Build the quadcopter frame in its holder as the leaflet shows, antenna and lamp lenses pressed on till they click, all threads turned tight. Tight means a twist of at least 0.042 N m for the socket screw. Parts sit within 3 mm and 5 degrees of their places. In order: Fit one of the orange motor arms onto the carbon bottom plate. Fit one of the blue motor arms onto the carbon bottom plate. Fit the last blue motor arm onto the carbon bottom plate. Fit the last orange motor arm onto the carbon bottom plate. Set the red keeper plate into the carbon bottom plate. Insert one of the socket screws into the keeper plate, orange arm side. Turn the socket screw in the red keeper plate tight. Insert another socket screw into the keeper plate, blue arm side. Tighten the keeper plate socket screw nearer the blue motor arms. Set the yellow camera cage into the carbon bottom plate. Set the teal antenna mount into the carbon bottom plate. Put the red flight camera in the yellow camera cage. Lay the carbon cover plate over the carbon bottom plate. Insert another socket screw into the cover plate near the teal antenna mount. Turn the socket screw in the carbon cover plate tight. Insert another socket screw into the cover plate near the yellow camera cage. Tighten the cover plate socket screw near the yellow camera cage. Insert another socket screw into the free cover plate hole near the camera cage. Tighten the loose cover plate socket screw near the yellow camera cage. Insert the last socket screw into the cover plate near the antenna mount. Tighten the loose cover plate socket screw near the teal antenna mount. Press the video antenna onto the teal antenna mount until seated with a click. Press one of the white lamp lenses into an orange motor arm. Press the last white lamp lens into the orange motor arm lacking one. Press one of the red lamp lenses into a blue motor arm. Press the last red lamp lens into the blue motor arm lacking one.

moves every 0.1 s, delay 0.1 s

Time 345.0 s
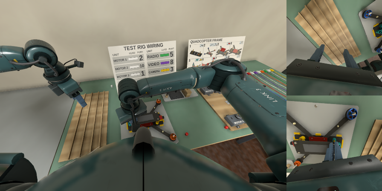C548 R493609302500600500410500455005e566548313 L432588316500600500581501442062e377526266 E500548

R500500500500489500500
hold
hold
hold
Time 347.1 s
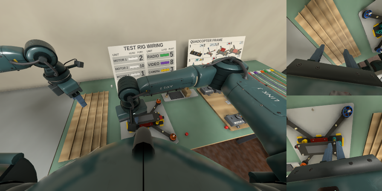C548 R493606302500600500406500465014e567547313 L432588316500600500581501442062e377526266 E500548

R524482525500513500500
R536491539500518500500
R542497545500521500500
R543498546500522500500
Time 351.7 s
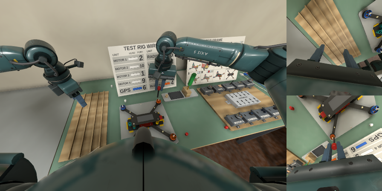C548 R521587336500600500401500511016e592537307 L432588316500600500581501442062e377526266 E500548

R454488461500473500500
R453487460500473500500
R454488460500473500500
R455490461499474501500
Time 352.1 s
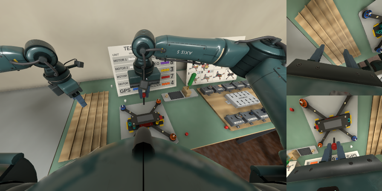C548 R502582319501600500404501472016e578534311 L432588316500600500581501442062e377526266 E500548

R460501465499477501500
R467514471500480500500
R479529482500487500500
R490537492
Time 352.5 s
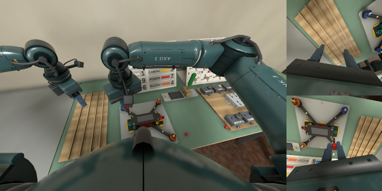C548 R486584306501600500418501443016e562534313 L432588316500600500581501442062e377526266 E500548

R498537498500499501500
R500529499
R501516500
hold
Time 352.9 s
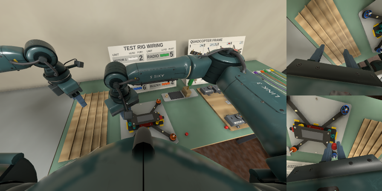C548 R485598305500600500419500441016e560541313 L432588316500600500581501442062e377526266 E500548

hold
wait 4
R501500500
R503502500
R504503500
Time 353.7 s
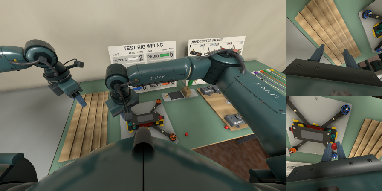C548 R485598305500600500419500441016e560542314 L432588316500600500581501442062e377526266 E500548

R504504499
R502505499
R501506500
R500506500
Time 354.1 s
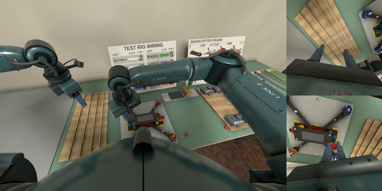C548 R487600305500600500419500441016e561543314 L432588316500600500581501442062e377526266 E500548

R500506500
R500506500
R500506500
R500505500
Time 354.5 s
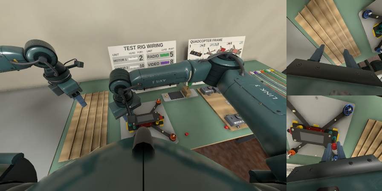C548 R487602305500600500419500441016e561544313 L432588316500600500581501442062e377526266 E500548

R500500500
hold
hold
hold
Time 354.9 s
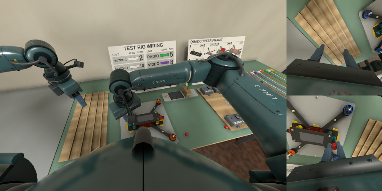C548 R487603305500600500419500441016e561544313 L432588316500600500581501442062e377526266 E500548

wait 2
R500503500
R500506500
R500508500
R500510500
R500511500
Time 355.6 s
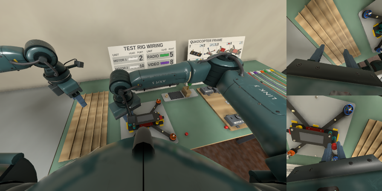C548 R487603305500600501419500441016e561544314 L432588317500600501581501442062e377526266 E500548

R500512500
hold
R500513499
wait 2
R501510500
